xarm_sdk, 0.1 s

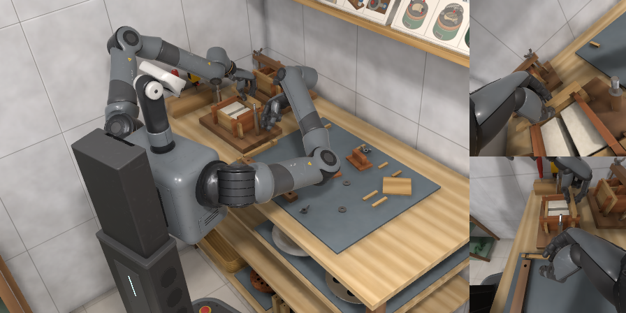R 525 25 137, -64 4 -77, 45 83 -33, 18, tips 17 30 124, 25 64 124, 6 64 125, -13 40 66. L 660 221 129, 1 3 -100, -96 27 0, 7, tips 16 -35 124, 25 -58 124, 6 -58 125, -13 -42 56. Base. Camera -652 -950 1163, 57 56 -60, 63 -77 -12
right.set_servo_cartesian([524.9, 25.5, 137.1, -156.7, -33.1, 138.0])
right.set_gripper_position(158)
right.move_thumb(17.0, 29.6, 123.6)
right.move_index(25.0, 63.7, 124.2)
right.move_middle(5.6, 64.0, 124.6)
right.move_ring(-13.1, 40.1, 66.4)
left.set_servo_cartesian([659.9, 221.0, 129.3, 179.8, 1.6, -105.9])
left.set_gripper_position(58)
left.move_thumb(16.4, -34.9, 123.6)
left.move_index(24.5, -58.1, 124.3)
left.move_middle(5.6, -57.7, 124.7)
left.move_ring(-13.5, -42.2, 56.3)
base.move(0.0, 0.0, 0.0)

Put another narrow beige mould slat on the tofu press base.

right.set_servo_cartesian([530.8, 37.0, 129.1, -166.4, -23.8, 148.1])
right.set_gripper_position(157)
right.move_thumb(17.2, 29.0, 123.4)
right.move_index(24.9, 63.8, 124.2)
right.move_middle(5.6, 63.6, 124.9)
right.move_ring(-13.1, 40.1, 66.5)
left.set_servo_cartesian([660.0, 221.0, 129.0, 179.9, 1.6, -106.0])
left.set_gripper_position(0)
left.move_thumb(18.7, -55.5, 115.7)
left.move_index(23.5, -49.0, 121.1)
left.move_middle(5.6, -47.7, 120.1)
left.move_ring(-13.4, -42.2, 56.2)
